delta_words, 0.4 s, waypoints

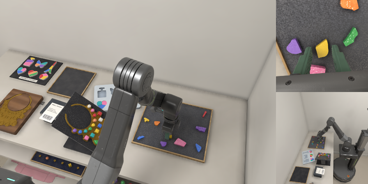R 136 1051 699, 0 100 0, 39 0 92, 36. Base. Camera 1084, -1 73 68, 100 2 0

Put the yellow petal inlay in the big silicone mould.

R down 8 tipaway 0 close 16 B500500500
